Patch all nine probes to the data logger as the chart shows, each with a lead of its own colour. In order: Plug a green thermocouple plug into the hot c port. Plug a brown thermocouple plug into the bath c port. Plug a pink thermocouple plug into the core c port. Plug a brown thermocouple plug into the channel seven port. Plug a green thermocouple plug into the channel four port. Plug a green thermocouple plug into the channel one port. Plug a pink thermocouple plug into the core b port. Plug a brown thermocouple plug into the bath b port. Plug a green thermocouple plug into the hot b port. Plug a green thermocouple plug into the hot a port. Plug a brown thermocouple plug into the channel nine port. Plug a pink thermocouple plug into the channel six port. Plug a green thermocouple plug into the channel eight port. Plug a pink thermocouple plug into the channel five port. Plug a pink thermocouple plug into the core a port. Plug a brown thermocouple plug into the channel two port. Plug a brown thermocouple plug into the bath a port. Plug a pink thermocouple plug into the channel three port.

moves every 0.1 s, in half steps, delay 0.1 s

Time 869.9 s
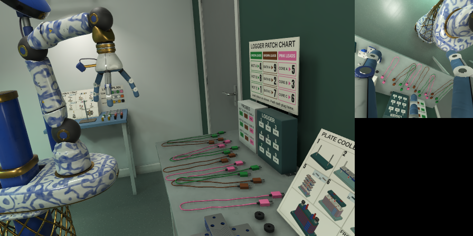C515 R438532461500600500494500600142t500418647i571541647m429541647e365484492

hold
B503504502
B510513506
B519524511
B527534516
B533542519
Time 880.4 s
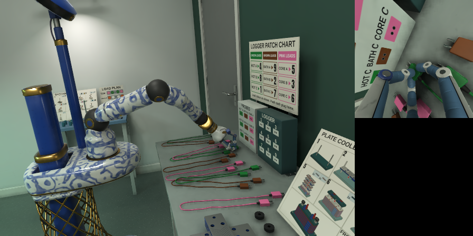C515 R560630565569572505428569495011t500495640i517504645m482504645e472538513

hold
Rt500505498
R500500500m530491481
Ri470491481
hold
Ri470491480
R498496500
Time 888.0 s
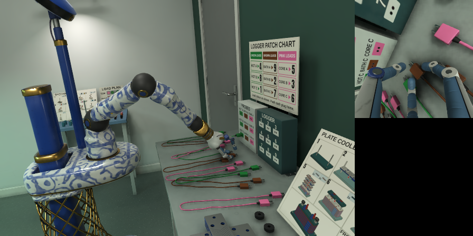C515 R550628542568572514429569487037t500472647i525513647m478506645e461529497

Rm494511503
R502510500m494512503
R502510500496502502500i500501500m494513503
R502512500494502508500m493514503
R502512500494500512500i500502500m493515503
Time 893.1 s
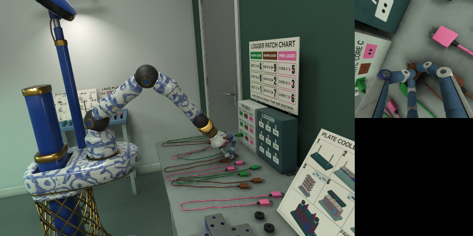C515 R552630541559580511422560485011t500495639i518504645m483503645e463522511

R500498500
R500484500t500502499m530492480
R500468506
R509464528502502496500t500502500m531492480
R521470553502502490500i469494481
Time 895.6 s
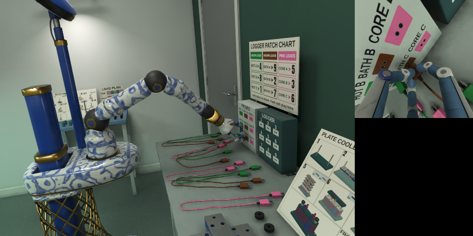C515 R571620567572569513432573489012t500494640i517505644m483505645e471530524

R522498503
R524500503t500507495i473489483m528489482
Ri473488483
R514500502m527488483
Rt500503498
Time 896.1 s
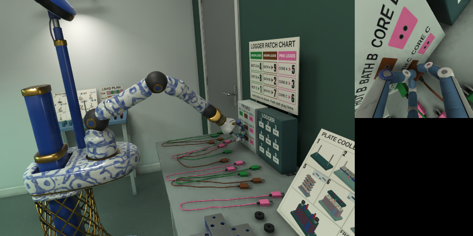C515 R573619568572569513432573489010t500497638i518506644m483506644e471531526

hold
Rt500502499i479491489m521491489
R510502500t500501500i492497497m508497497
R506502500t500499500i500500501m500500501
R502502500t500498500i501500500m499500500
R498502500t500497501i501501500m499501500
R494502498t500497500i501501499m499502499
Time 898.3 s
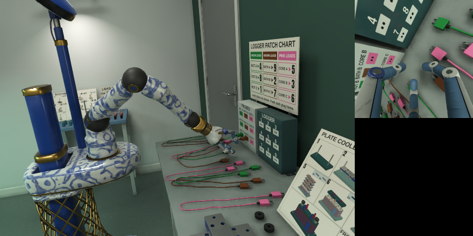C515 R549617528575565512435576490040t500472647i525514646m476514646e451523488

R472508433
R483504454502500498500
R491502478
R498502490
hold
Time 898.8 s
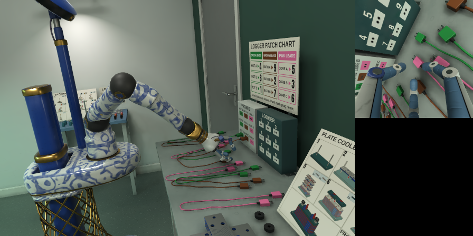C515 R544619517576564512436576490040t500472647i525514646m476514646e444525479

R500500500
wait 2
R514508502498500504500
R528518503498500508500
R538526507498502512500
R540526507498502514500
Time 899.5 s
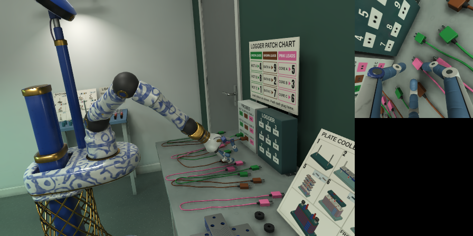C515 R548622518573567512433574490040t500472647i525514646m476514646e450525485

R532524505496502510500
R518524504
R508522502
R504520500500500502500
R502512500
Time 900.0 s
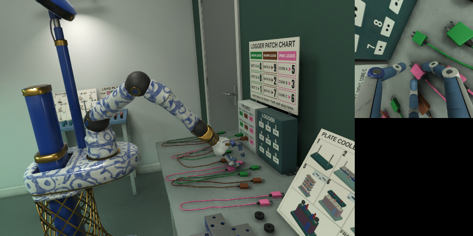C515 R554628519569572510429570490040t500472647i525514646m476513646e457527492

Ri499501500m500501500
Ri499502501
Rm500503500
Ri499503501
Rm500504501
Rt500503500i497501500m503502500
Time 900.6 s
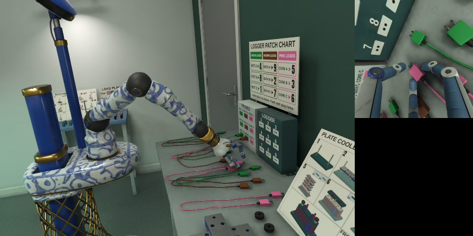C515 R554629518568572510428569490039t500472647i524512646m476512646e457527492

Rt500508500i492498500m507498500
R498506502t500512500i489496500m511496500
Rt500512500i489496500m510496500
R500502500t500501499i497500499m502501499
Rt500505496i488496493m511496494
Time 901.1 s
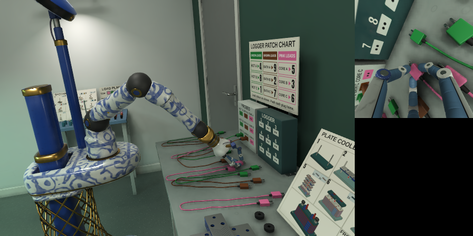C515 R554629519568572510428569490021t500485646i518508648m481508647e457528492

Rt500512492i478490486m521490487
Rt500519489i471486480m529486481
Rt500513492i472489482
Rt500507496i472491482
Rt500505497
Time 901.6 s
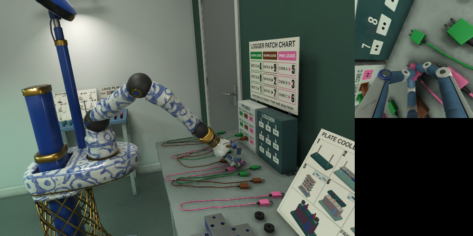C515 R554630519568572510429569490011t500495639i517503644m482504645e457528492

Rm529492482
R500502500t500504498
Ri471491481
hold
Ri471492481
R498496500m530493482
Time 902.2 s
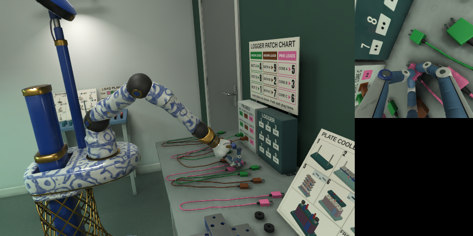C515 R554630519568572510429569490011t500495639i517503644m482504645e457528492

R498480502
R500464510500500498500
R511464538500500496500t500503498m530493481
R522472569502498494500
R530478591502498494500i470493480
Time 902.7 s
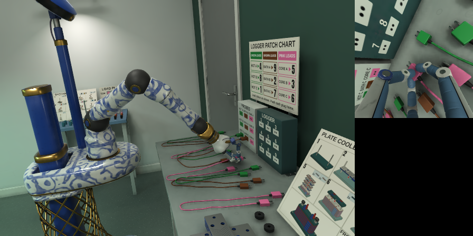C515 R556624524570571510430571490011t500495639i517503644m482504645e458524497

R532480599500498492500t500503499
R534482599500498492500m530494481
R534486591502500492500m531494481
R532494563502500494500
R529502533t500502499i469493480
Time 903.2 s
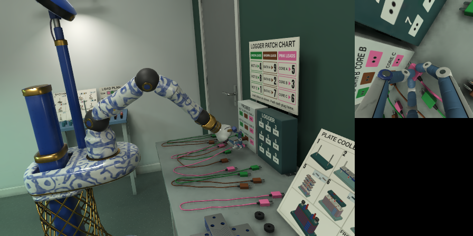C515 R564619547574566512434575489011t500495639i517503644m482504645e464526508

R520504512
hold
Rm531494480
R500500500t500501500i469493479
hold
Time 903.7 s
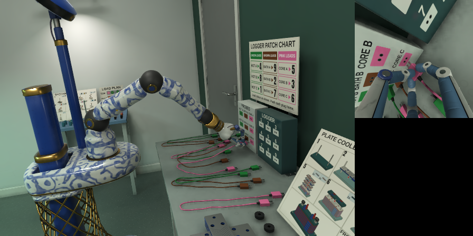C515 R568620551575565512435576490011t500495639i517503644m482504645e467528512

Ri468493479m532494480
hold
R508498500500502498500
R516498502t500501500
R518498502
R516498502i468494479
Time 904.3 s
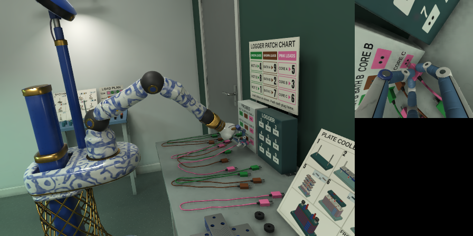C515 R571620552575565512436576490011t500494640i517503644m482504644e468529513

R516498502
R516500504t500500501
R520500504i469494480m531495481
R522502503
R522502503
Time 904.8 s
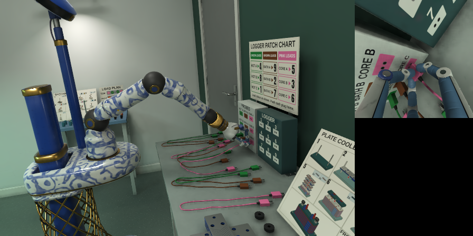C515 R574620552575565512436576490011t500495640i517505644m483505644e469530516

R524502503
R518502504
Rt500506495i473489483m526489484
hold
hold
R510504502t500503498i479491489m520491489
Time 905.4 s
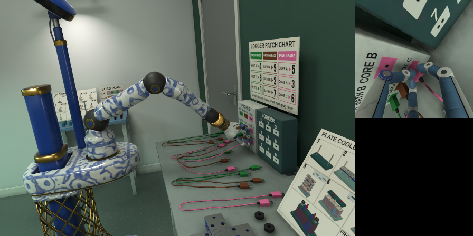C515 R576619552575565512436576490011t500496638i517505644m483506644e470530519

R508504500t500501500i492497497m507497497
R504504500t500499501i500501500m500501500
R500504500t500498501i501501500m499501500
R496504500t500497501i501501500m499501500
R494502498t500496501i501502500m499502500
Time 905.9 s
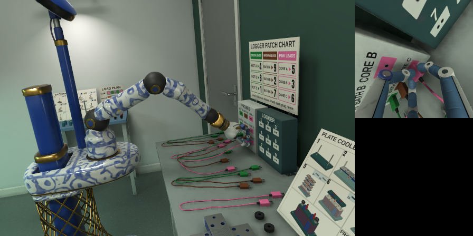C515 R575620552575565512436576490014t500495639i519506644m481506644e470530517

R492502498t500490502i504505500m496505500
R488498498t500482505i506508501m493508501
R478486497t500483506i505506502m494507502
R466474493i502504502m497504502
R450474481t500495502m501501501
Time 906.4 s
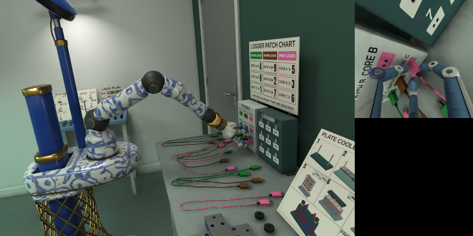C515 R571618552575565512436576490038t500476645i525513646m474514645e468529515

R435480472t500497501
R421494458
R413506450
R407512444
R407512444
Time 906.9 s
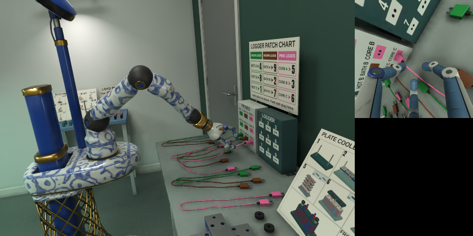C515 R549616540576565511436576490040t500472646i525514647m476514646e455521497

R407514444
R413514448502500500500
R433510460m500500501
R455506473
R476504487
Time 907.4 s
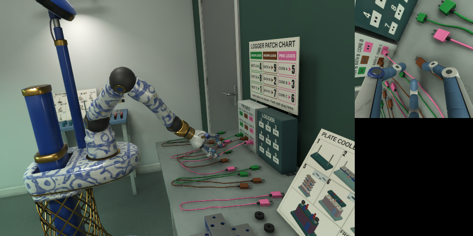C515 R529619529576564512436577490040t500472646i525514647m476514647e442520482

R490502494
hold
hold
R514508502500498500500
R528518501500494500500
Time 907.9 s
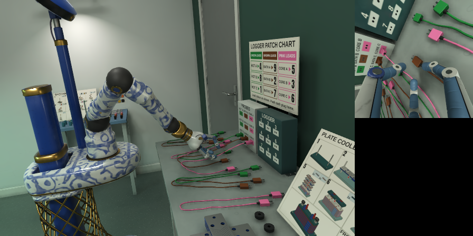C515 R529620528576564512436577490040t500472646i525514647m476514647e442521481

R538526501500492500500
R540528501500492500500
R530528501500494500500
R518526500
R508522500
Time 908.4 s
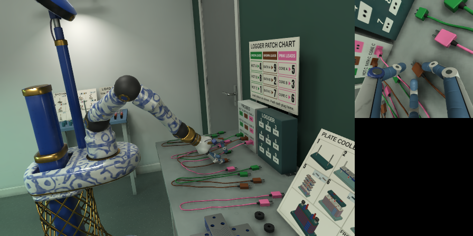C515 R538627529575565516437576486040t500472646i525514647m476514647e448529480

R504520502
R502512500
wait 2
Rt500502500i497501500m503501500
Rt500508500i493498500m508498500
R502504500t500511500i489496500m511496500
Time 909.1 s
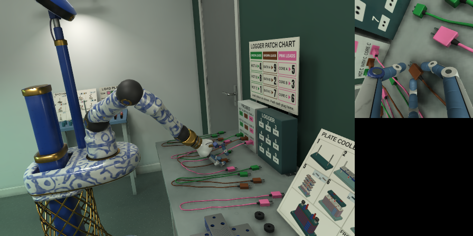C515 R538629529575564516437576487037t500473646i524512646m477512646e449532479

Rt500512500i489496500m511496500
Rt500502499i498501499m503500499
Rt500505496i489496493m511495493
Rt500511492i479490486m522490485
Rt500518489i471486481m529486480
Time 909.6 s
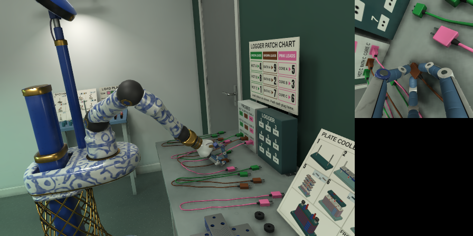C515 R538630529575565516437576487022t500484645i519508646m482508647e450532479

Rt500513492m528489482
Rt500507496
Rt500505497
R500500500i472492483
R500502500
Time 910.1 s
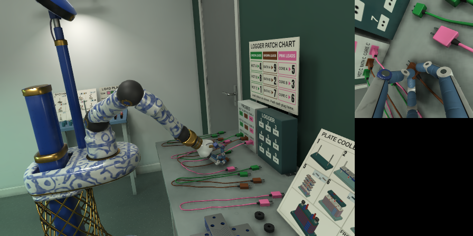C515 R538630529575564516437576487011t500494639i518503644m483503644e450532479

hold
Rm528492482
hold
R500496500i472493483
R500482500t500505498
R506466498i471493483
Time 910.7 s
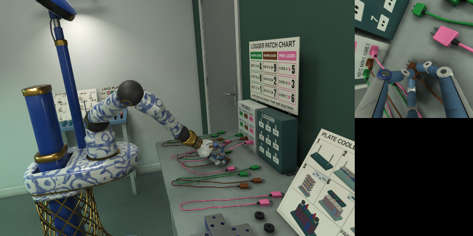C515 R538629529575564516437576487011t500494639i518503644m483503644e449531479

R534464495500502498500m529492482
R566470490
R590478490500504498500
R598480488500504496500
R598482488500506496500
